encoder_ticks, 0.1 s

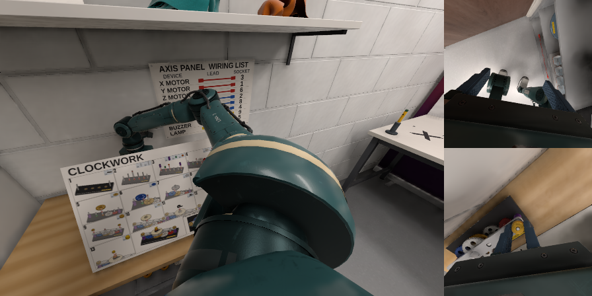R joints 98 58 -117 72 100 -73 86, 512 -445 859, -1 -1 -100, -96 -27 1, 25. L joints 4 27 -48 115 18 -90 60, 292 112 665, 10 -6 -99, 13 -99 7, 110. Torso joints 365. Base. Head -72 34. Camera 56 -84 1311, 25 -79 -57, -95 -31 0
3160,2705,718,2867,3190,1219,3024,25,2090,2358,1505,3353,2255,1027,2733,110,365,0,0,2048,1227,2440

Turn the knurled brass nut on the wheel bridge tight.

3175,2696,687,2860,3207,1229,3349,0,2090,2358,1504,3348,2253,1032,2733,110,367,0,0,2048,1228,2440
